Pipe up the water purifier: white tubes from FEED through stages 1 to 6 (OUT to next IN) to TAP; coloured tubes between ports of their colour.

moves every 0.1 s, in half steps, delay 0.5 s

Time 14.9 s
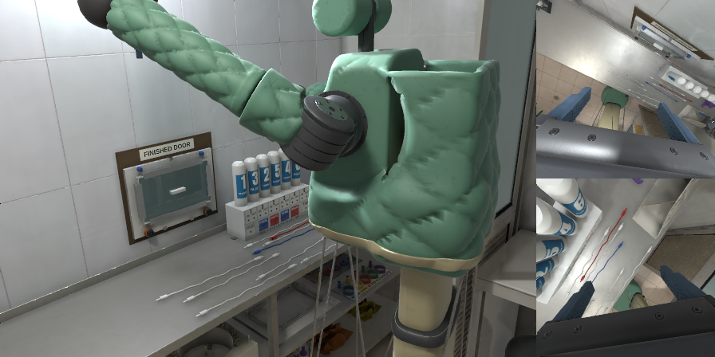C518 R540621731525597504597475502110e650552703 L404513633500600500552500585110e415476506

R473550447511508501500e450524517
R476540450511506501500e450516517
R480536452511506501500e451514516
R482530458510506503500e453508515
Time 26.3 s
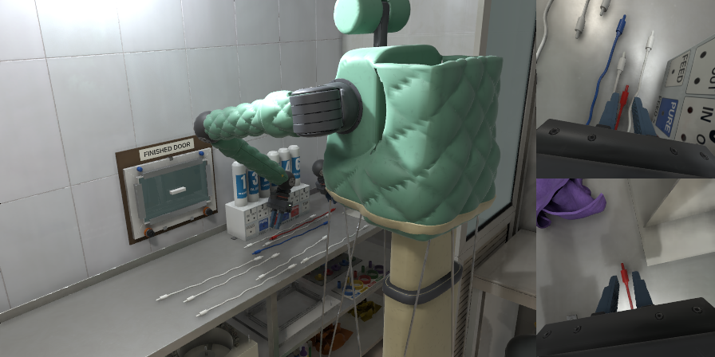C518 R573705773529591528569500428023e664587746 L498705701473591470426500568023e445576645

R498508499 L486508484500502500500
R496518500 L475518472502506501500
R494526501 L466528464502508501500
R494538501 L467540465500506500500e484552469
R497546501 L475548472500504500500e487570464
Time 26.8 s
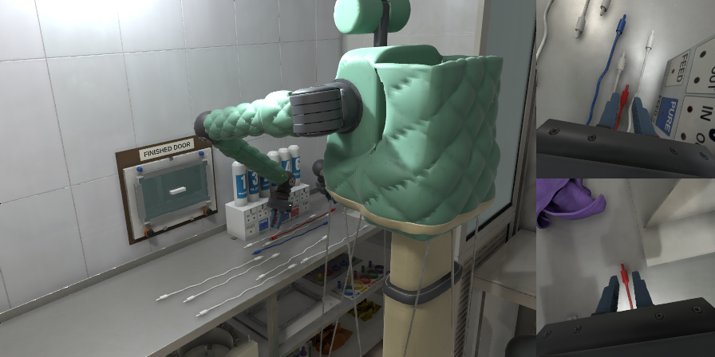C518 R573705773529591528569500428023e664587746 L497705701473591470427500568023e445576644

R498542499 L486542484
R506538494 L495528497
R509528496 L501514506
hold
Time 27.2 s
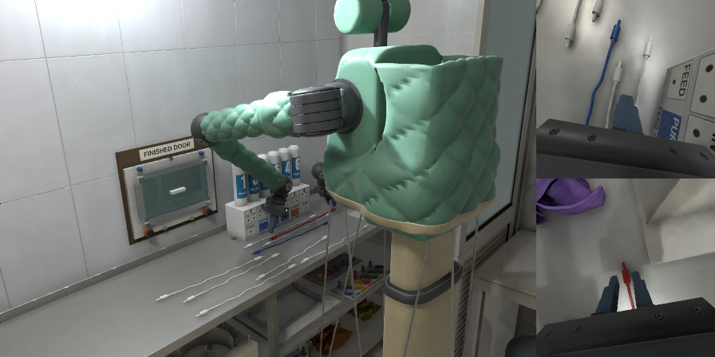C518 R572711774529591528569500428023e661590746 L491711696471591472429500571000e441579640

hold
hold
L502498504501500498524
L504496505
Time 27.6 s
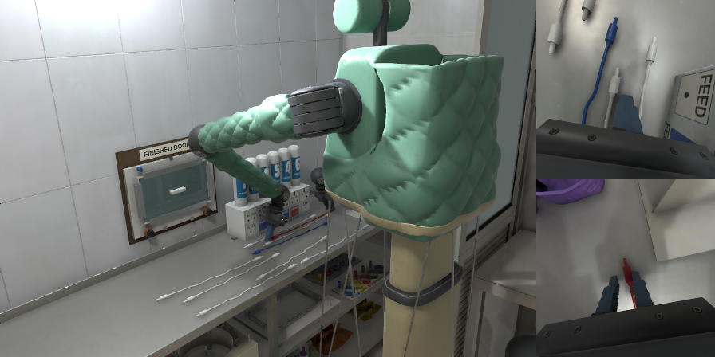C518 R570716774529591529569501428023e657593745 L489717693471591472430500571000e441587637

L511494512
L522494518
L529494525
L533496530
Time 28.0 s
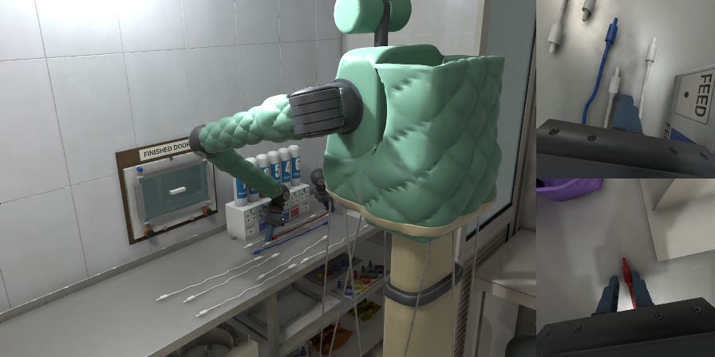C518 R570716774529591529569501428023e657594745 L489717693471591471430500571000e441587637

L531498529
L524502522
L514500511
hold
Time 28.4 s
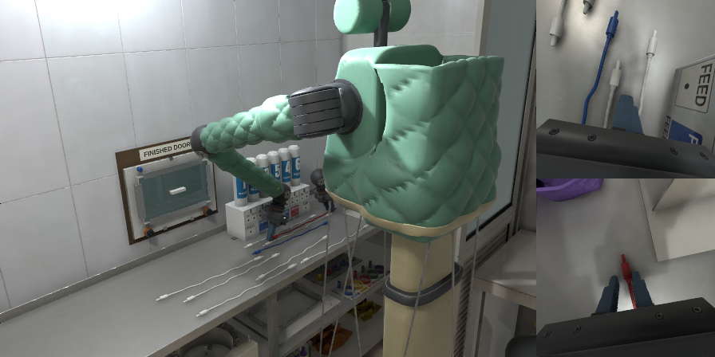C518 R570717774529591529569501428023e657594745 L492717696471591472430500571000e443587639

hold
R509506496501500498477 L500498500500500500476
hold
R510508495498500499500
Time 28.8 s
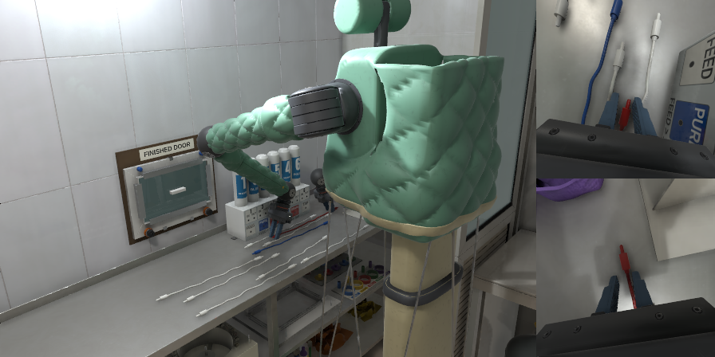C518 R570717774529591529570501428023e657594745 L497717701471591472430500571024e448589643

L503498499
hold
hold
R512504496 L502496501
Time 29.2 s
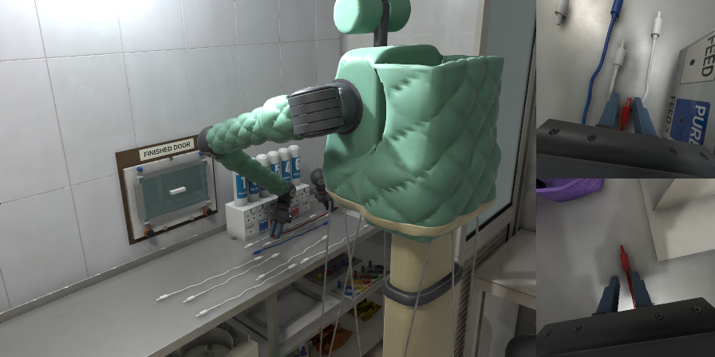C518 R570716774529591529570501428005e657594745 L497717701471591471430500571022e448589643

R510496495 L502486501
R509480494 L503472502500502500500
R500454488500492500500 L503448502502508501500
R491430485500484500500e509468508 L504428500500516500500
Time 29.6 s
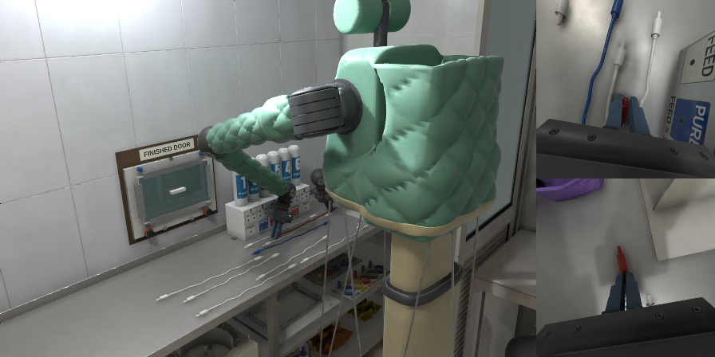C518 R570716774529591529570501428004e658594745 L497717701471591472430500571012e448589643

R480412478501474498500e504456512 L502416501500524500500
R472410473501468498500e505458510 L500416500500532500500
R471424470501464498500 L499428502500536500500
R471436475500462500500 L499438506500538500500
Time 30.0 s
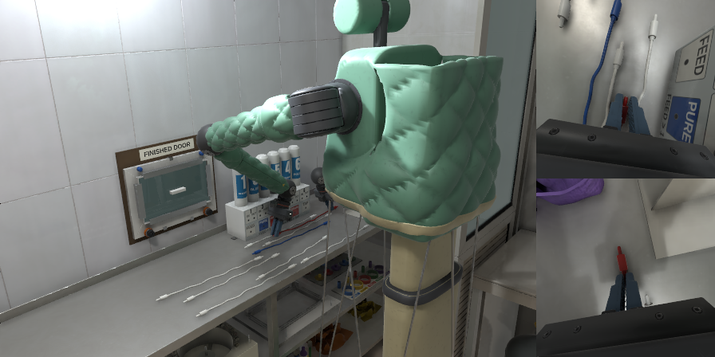C518 R571713774528591529571500430004e660592745 L498712702470591472432500573011e446585643

R469454474500462500500 L500456507500538500500
R468468475500462500500 L501468510500540500500
R469484474498462499500 L503484511500538500500
R466492472500462500500 L502492508500538500500
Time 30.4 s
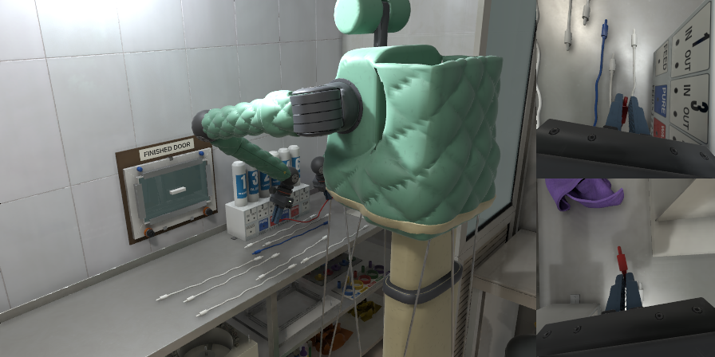C518 R566696770522591535584500446004e664582747 L498696703465591480449500586011e442571643

R464496471500462500500 L501498506500538500500
R465498469500462500500 L503498507500538500500e513488513
R465498469500464500500 L504498509500538500500
R466498467500462500500 L505498510500538500500
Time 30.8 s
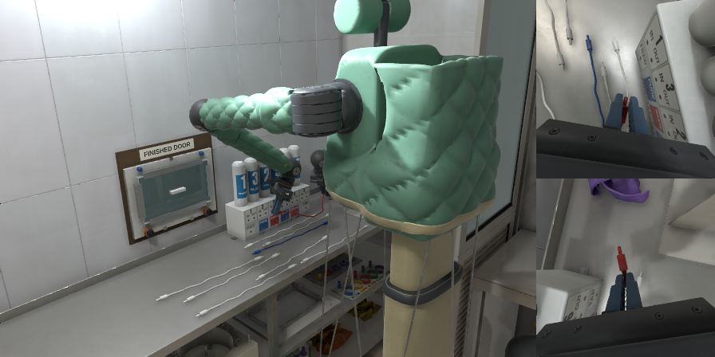C518 R560689765512591539596500472004e665579747 L498689706461591490475500597012e442563645

R467498470500464500500 L505498510500536500500
R465498469499462502500 L507498511503538499500e496514495
R465498469500462500500 L507500511503538499500e486532484
R466500467500462500500 L507502511500538500500e492526490
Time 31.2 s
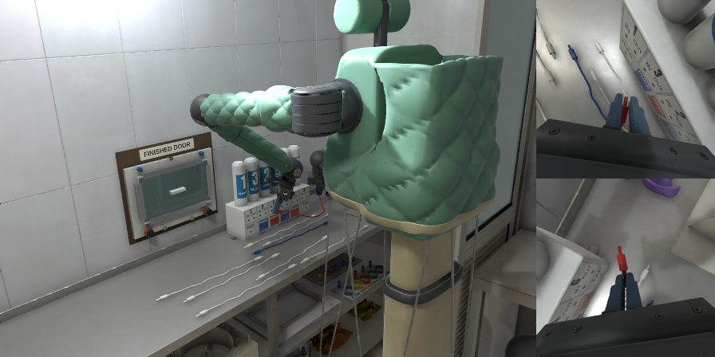C518 R552689759501591541600500499004e663579748 L499689708459591501502500600012e443559646

R466502467500462500500 L510504514500538500500e503512502
R470508469500462500500e474498507 L514508516500538500500e501522498
R471516470500462500500 L519516519500538500500e495542490
R470522472500462500500 L518524521500538500500e504540498
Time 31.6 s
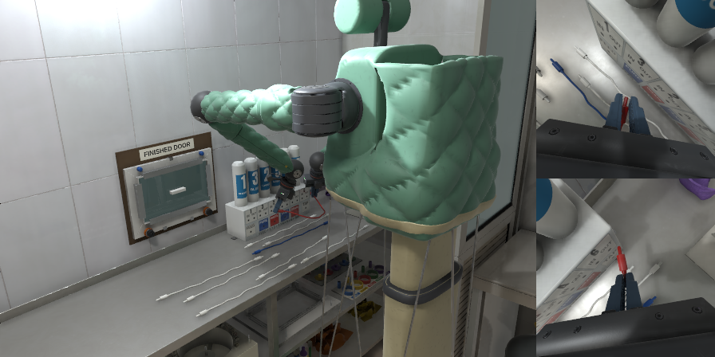C518 R545689753490591539597500525004e661578749 L500689711461591512529500596012e442560645

R472534473500464500500 L518536521502538501500
R473542476499468502500 L515544521503534499500
R477556483499478502500 L510556518501522498500e517558503
R484562495500488500500 L504562512e509584489
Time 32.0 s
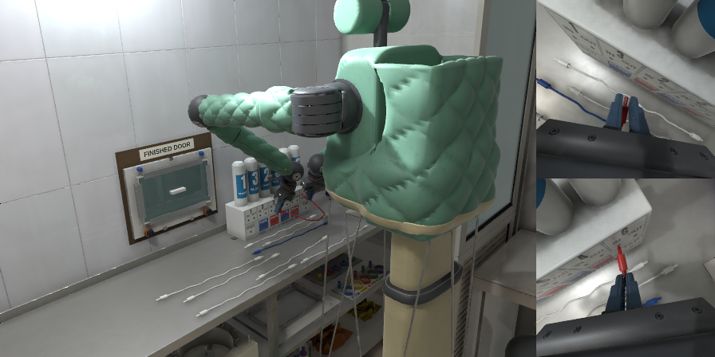C518 R539691747480591535586500550004e657578750 L503691715466591522553500585012e441563643

R489550498 L499552506500502500500e505578484
R493532500 L496534502e509550494
R497514501 L497514501
hold
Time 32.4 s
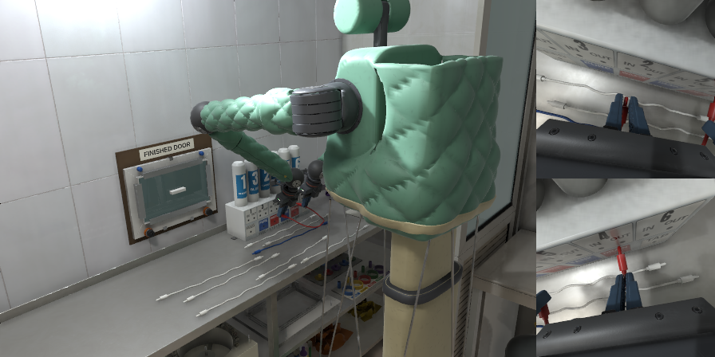C518 R533700743472591530573500568004e652581750 L506701719472591529571500570011e443570644

hold
hold
hold
R504488493 L505490489
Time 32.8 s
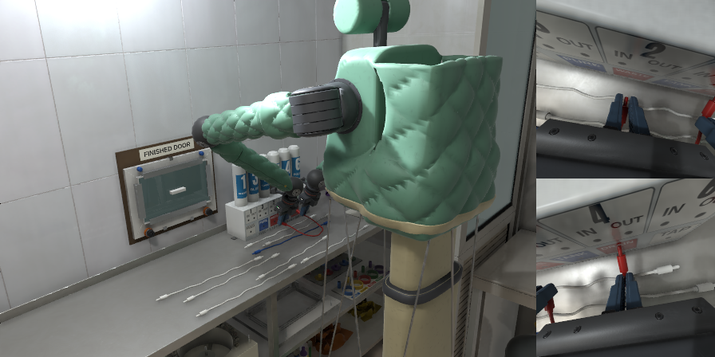C518 R532709743472591529572500570004e649586750 L505709721472591529572500569011e443580642

R511478486500502500500 L512480481500498500500
R525466483502512501500 L513468468500490500500
R537464483502522501500 L508464458500480500500
R540470489500530500500 L496470453500472500500
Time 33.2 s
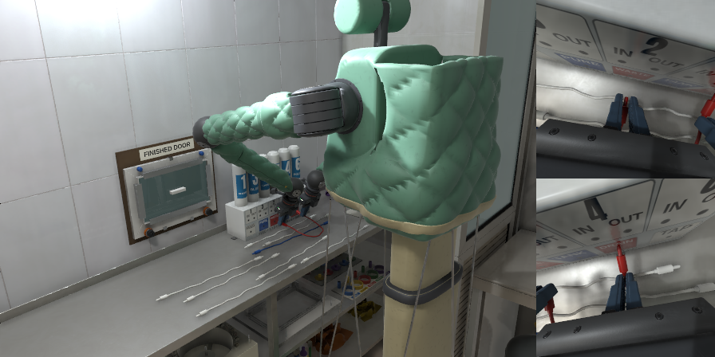C518 R532709743472591529572500570004e649586750 L505709721472591529572500569011e444580642

R536480499500536500500 L488478455500466500500
R535486505500540500500 L484486454500462500500
R534490502500540500500e504506498 L485488455500460500500
R538490500500542500500 L486492454500460500500
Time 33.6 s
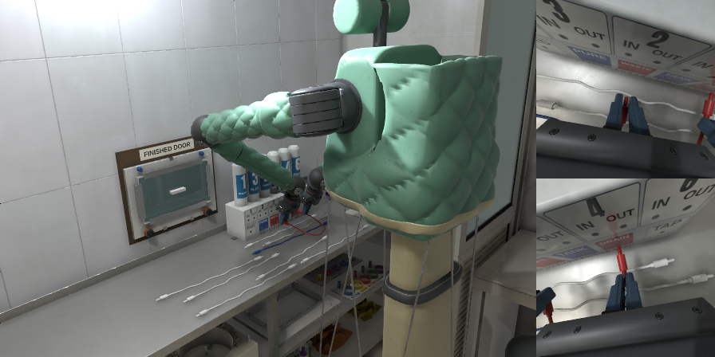C518 R537704741474591532577500564004e654584749 L507704715470591527567500574011e441578641

R542492498501540498500 L492494453500462500500
R544494494501540498500 L496496450500462500500
R545496493500540500500 L498496450500462500500
R543498491500540500500 L498498450500462500500
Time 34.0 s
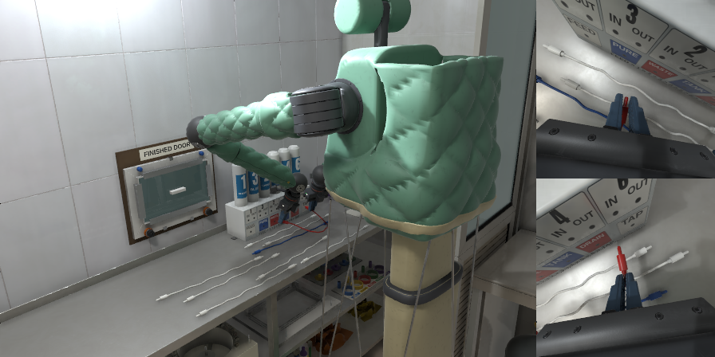C518 R544701741483591537591501541004e658585748 L505701706464591519546499589011e438580637

R543498491500540500500 L497498451500460500500
R543498491501540498500 L498498454500460500500
R542496493500540500500 L501498453500462500500
R541498490500540500500 L501498453500462500500
